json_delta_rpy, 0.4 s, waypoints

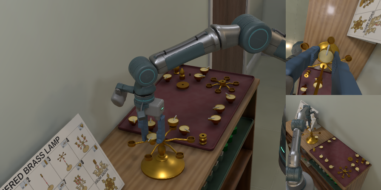R 678 305 1023, 1 0 -100, 94 -35 1, 40. Base. Camera 515 1593 1961, 11 -85 -51, -99 -9 -6

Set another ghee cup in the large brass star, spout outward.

{"arm": {"position": {"x": -1.8, "y": 2.9, "z": -8.8}, "rotation": {"roll": 0.3, "pitch": 0.3, "yaw": 0.0}, "grip": 0.33}, "base": {"forward": 0.1, "left": 0.2, "turn_left": 0.0}}
